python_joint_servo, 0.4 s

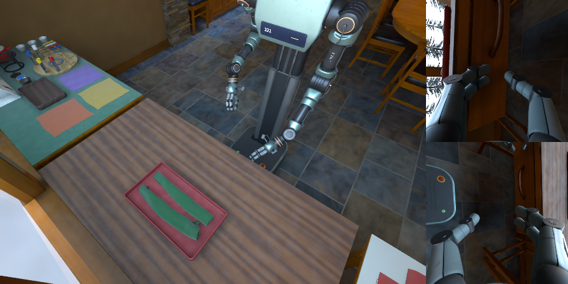R joints -48 2 116 39 -41 -30, 258 -148 817, 51 41 -76, 83 0 56, 62, tips 0 -40 145, 12 39 147, -12 39 147. L joints -12 -1 64 98 -25 -100, 439 129 719, 75 -43 -50, -56 0 -83, 25, tips 0 22 145, 12 -19 146, -12 -21 147. Torso joints 825. Base. Camera 1111 364 1724, -49 -38 -78, -62 79 0
right.servo_j([-0.829, 0.027, 2.032, 0.674, -0.715, -0.516])
right.gripper.move(0.062)
right.move_thumb(0.000, -0.040, 0.145)
right.move_index(0.012, 0.039, 0.147)
right.move_middle(-0.012, 0.039, 0.147)
left.servo_j([-0.211, -0.017, 1.121, 1.706, -0.441, -1.741])
left.gripper.move(0.025)
left.move_thumb(0.000, 0.022, 0.145)
left.move_index(0.012, -0.019, 0.146)
left.move_middle(-0.012, -0.021, 0.147)
torso.move(0.825)
base.move(0.000, 0.000, 0.000)

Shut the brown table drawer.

right.gripper.move(0.073)
right.move_thumb(0.000, -0.045, 0.145)
right.move_index(0.012, 0.045, 0.147)
right.move_middle(-0.012, 0.045, 0.147)
left.servo_j([-0.310, -0.014, 1.291, 1.435, -0.442, -1.439])
left.gripper.move(0.038)
left.move_thumb(0.000, 0.029, 0.145)
left.move_index(0.012, -0.027, 0.147)
left.move_middle(-0.012, -0.027, 0.146)
